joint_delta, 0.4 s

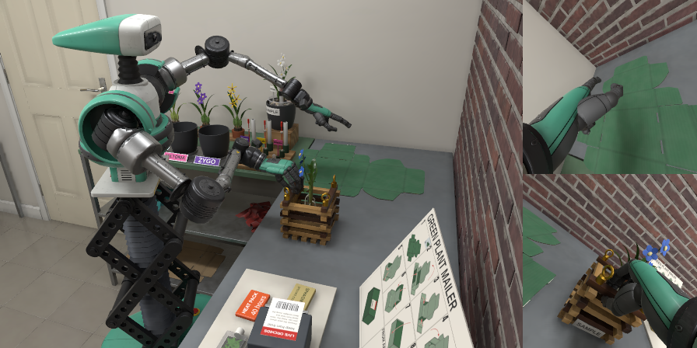R joints 57 28 -82 110 -8 -99 92, 509 -61 974, 44 -16 -88, 83 -30 47, 11, tips 15 32 124, 21 58 125, 4 58 125, -13 59 122, -28 57 109. L joints 116 41 -132 85 69 -41 66, 644 255 1030, 9 2 -100, -99 -13 -10, 53, tips 60 -80 84, 27 -143 97, 4 -154 102, -9 -35 65, -16 -31 75. Torso joints 332. Base. Camera 408 -1286 1650, -1 89 -45, 100 -1 -4

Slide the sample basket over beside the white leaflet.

R502507505494503513499489t502521493i499488496m500494498r501495498l500499500 L500499500500500500500501t499500501i500500501m500500500r500502502l502499496 B500500500
